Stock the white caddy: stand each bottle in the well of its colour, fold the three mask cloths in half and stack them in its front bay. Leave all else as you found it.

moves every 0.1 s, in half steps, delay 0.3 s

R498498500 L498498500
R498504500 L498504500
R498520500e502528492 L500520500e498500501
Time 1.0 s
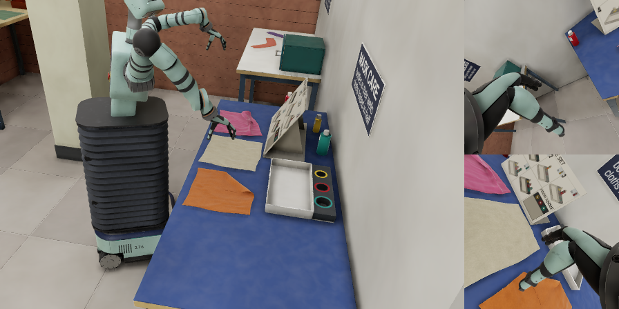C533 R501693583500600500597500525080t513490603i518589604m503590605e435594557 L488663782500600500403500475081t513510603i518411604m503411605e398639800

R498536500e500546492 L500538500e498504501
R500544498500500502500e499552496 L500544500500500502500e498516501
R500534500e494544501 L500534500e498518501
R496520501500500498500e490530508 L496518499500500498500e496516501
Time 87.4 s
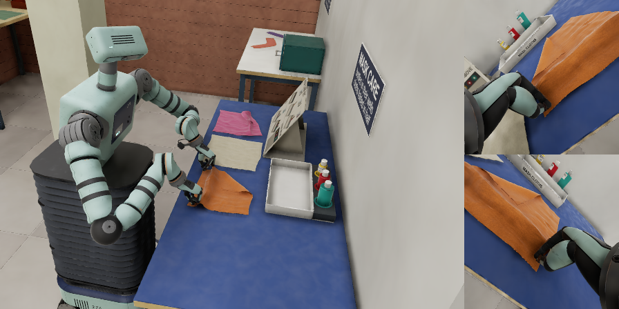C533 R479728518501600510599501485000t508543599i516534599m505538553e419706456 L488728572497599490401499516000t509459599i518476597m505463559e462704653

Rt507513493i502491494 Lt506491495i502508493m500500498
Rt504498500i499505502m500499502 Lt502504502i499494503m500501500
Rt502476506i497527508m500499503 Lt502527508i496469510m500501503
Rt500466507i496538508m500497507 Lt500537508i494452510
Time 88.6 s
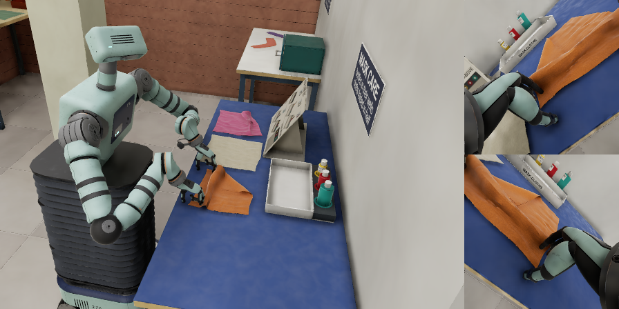C533 R479727519501600510599500485037t514502604i513569605m505536562e419706456 L488727572498599490401499516035t512493605i513428605m505463562e462704653

R500496500 L500494500
R500490500t500502500i500501500 L500490500i500502501
R502482500i500492502 L500482500i500505501
R506476499i501489502 L506476499i500506501
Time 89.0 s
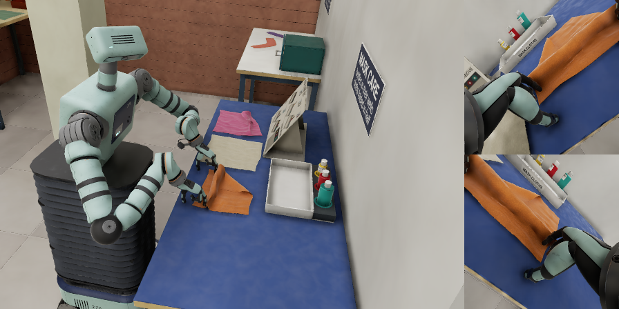C533 R479727518501600510599501485041t513505605i512582604m505536562e419706456 L488727572498599490401499516038t513493605i513422604m505463562e462704653

R513472497 L513474499
R517470496 L516472500
R519474496500502500500i500498500 L516474500
R515480497 L513482499
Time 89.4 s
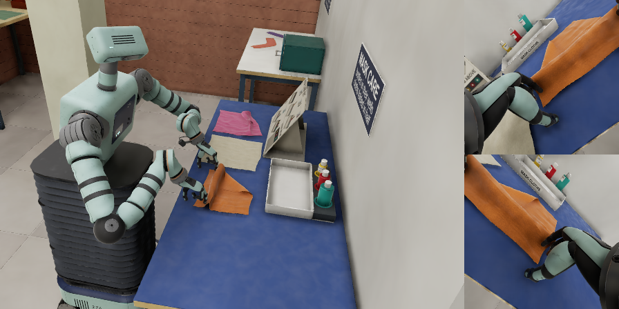C533 R481724518501600510599501485036t513507605i513575605m505536562e421705456 L490724572498599490401499516036t513493605i513427606m505463562e464703652

R508486500 L506488499
L502492500
hold
R498496501
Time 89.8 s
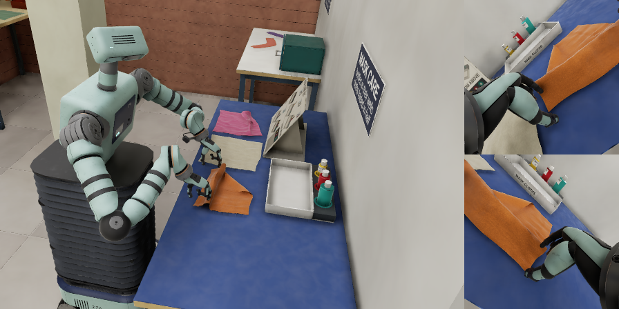C533 R485719517501600510599501484034t513507605i513572605m505536562e425702456 L493720572497599490401499516035t513493605i513428606m505463562e467700651

hold
hold
R498496500499500496500 L498496500499500496500
R498494501499500487500 L498494500499500487500
R498492501498500481500 L500490500499500479500
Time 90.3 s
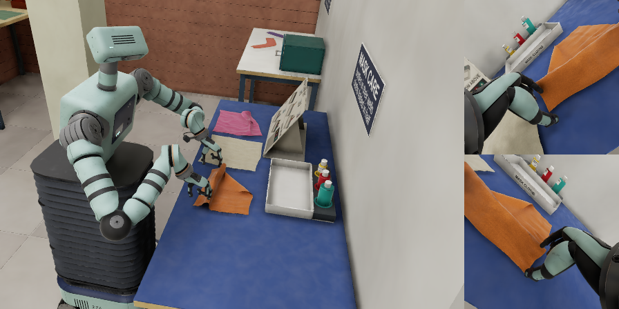C533 R485719517501600510599501484034t513507605i513572605m505536562e426701456 L494719572498599490401499516035t513493605i513428606m505463562e467700651

R498490501496500474500 L500488502496500474500
R500492502494500472500 L501490502495500470500
R500494502497500470500 L504492501495500468500
R501496502497498470500 L511496498495500468500
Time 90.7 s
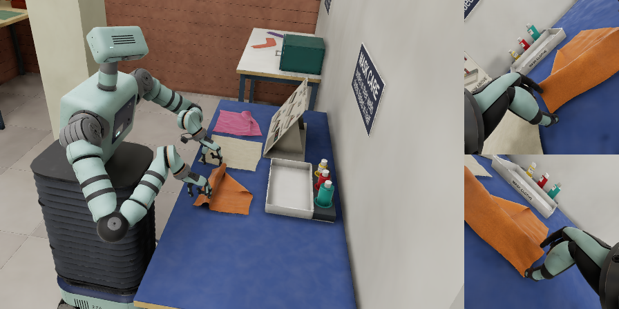C533 R485718517512599508598490484034t513507605i513572605m505536562e424703456 L494718572509599489402511516035t513493605i513428606m505463562e466701651

R504500501495500470500 L515500497495500470500
R504504501495500470500 L519504496497500470500
R504508501496500474500 L521508497496500472500
R502512499496500481500 L516512500497500479500
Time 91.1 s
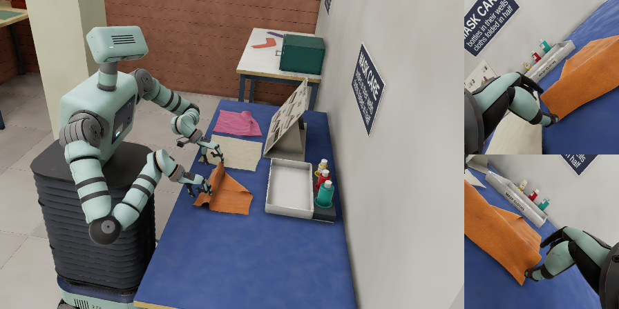C533 R487717517533594505594468485034t513507605i513572605m505536562e418705455 L497717572532594485407534515035t513493605i513428606m505463562e463703654

R500516500499500487500 L508516500497502487500e502492509
R500518500499500494500 L502520499497502493500e501494504
R500518500 L500518500e498500501
R498512500 L498514501e498502500
